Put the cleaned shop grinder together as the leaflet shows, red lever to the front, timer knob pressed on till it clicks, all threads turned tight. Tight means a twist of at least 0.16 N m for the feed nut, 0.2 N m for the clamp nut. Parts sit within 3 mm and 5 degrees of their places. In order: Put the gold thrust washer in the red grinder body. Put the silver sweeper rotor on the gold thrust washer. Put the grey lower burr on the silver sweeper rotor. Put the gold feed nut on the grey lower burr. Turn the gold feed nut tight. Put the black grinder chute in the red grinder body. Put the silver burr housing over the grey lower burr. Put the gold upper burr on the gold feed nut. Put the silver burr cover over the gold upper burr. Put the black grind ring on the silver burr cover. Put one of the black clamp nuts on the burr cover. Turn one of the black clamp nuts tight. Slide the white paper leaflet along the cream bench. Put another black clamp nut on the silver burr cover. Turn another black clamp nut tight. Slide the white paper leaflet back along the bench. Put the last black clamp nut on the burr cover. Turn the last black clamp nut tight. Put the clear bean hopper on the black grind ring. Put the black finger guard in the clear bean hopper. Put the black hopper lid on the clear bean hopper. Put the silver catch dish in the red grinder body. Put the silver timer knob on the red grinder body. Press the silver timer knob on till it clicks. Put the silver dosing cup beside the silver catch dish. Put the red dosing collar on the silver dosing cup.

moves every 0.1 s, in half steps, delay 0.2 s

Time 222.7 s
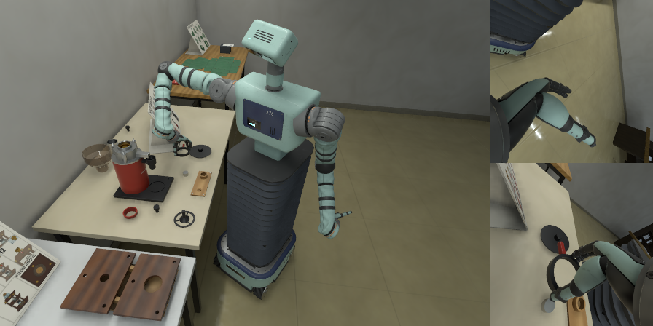C538 R432695523500600500572500569068t513499605i517579606m503579605e417604560 L637744465590493544521419446081t513510603i518411604m503410605e603680483

R524462475500536500500t499513501m501494500
R521460473500536500500
R519458469500536497500
R517458468500536497500
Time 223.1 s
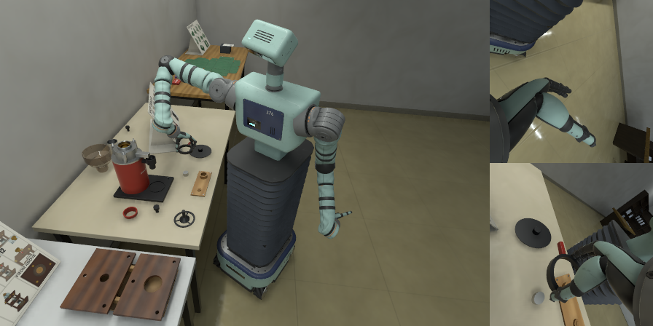C538 R437687518499600500589501546068t512499605i518579606m503579605e419598561 L637744465590493544521419446081t513510603i518411604m503410605e603680483

R515456464498536499500
R510456460500536500500
R504454455500534500500
R499454452498536499500
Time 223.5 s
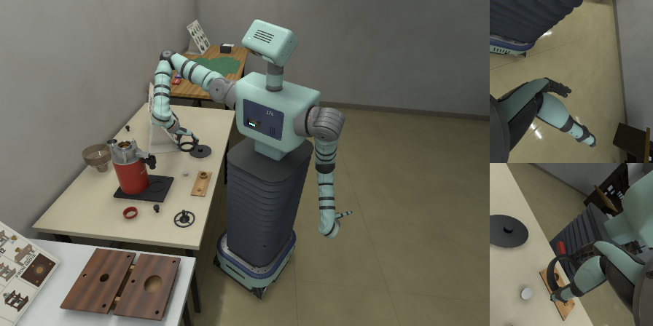C538 R441678510500600500598500520068t512499605i518579606m503579605e421593562 L637744465590493544521419446081t513510603i518411604m503410605e603680483

R493454450498536499500
R485456446498536499500
R475456443498536499500
R465456443500536500500t501513501
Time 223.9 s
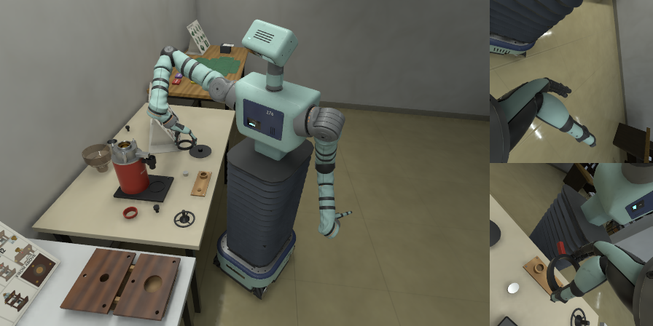C538 R439668499500600500600500492068t512499605i518579606m503579605e421590561 L637744465590493544521419446081t513510603i518411604m503410605e603680483

R454458445500536500500
R441462448500536500500
R428464456499534502500
R417468464499534502500
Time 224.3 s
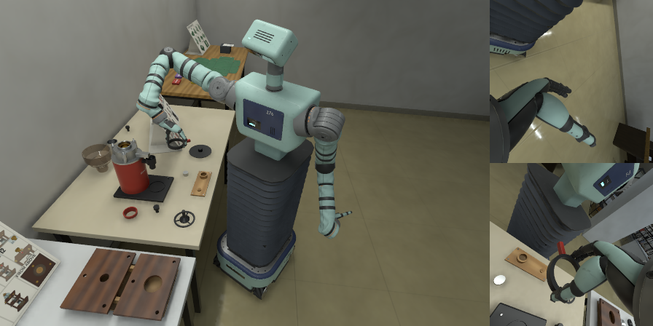C538 R430659487500600501593500464068t512499605i518579606m503579605e419593559 L637744465590493544521419446081t513510603i518411604m503410605e603680483

R406474479499534502500
R399480491499532502500
R398484506499530502500
R400490517500528503500e492522494
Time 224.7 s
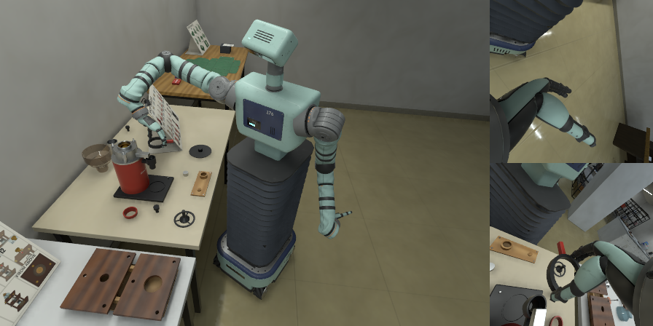C538 R410653480501600500581499441068t512499605i518579606m503579605e417596557 L637744465590493544521419446081t513510603i518411604m503410605e603680483

R401496525500526503500e489532492
R403502532500522503500e488534489
R425514529500516503500e492530491
R458532519500510503500
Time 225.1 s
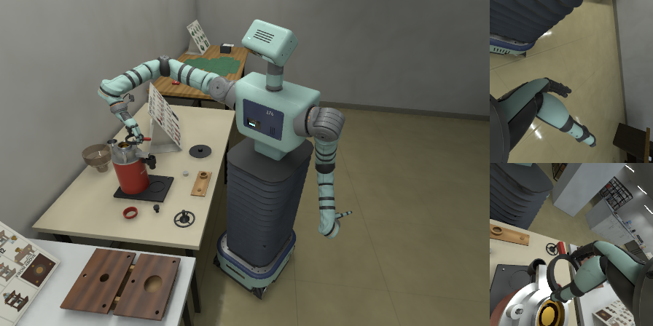C538 R388651484501600499567499426068t512499605i518579606m503579605e414603555 L637744465590493544521419446081t513510603i518411604m503410605e603680483

R484532508
R498514503
hold
R503498502502500501500
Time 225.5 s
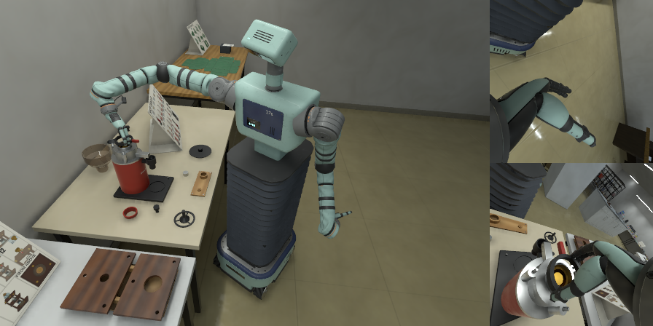C538 R379657487501600499562499421068t512499605i518579606m503579605e414607554 L637743465590493544521419446081t513510603i518411604m503410605e603680483

Rt502513501m500494500
R502500497
R500504493503500500500
R500508493
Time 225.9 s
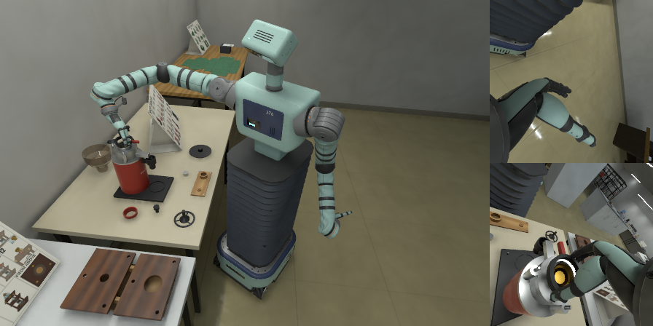C538 R379658487500600500562500421068t513499605i518579606m503579605e413607553 L637743465590493544521418446081t513510603i518411604m503410605e603680483

R502512497500500500500
R503514500
R503516500
R503512500t499513501
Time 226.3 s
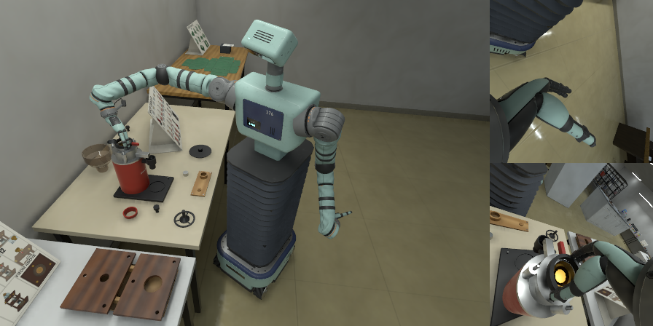C538 R378660486501600501562500421068t514499605i518579606m503579605e413609552 L637743465590493544521419446081t513510603i518411604m503410605e603680483

R502504501
hold
hold
Rt500510501i500495501m500496500
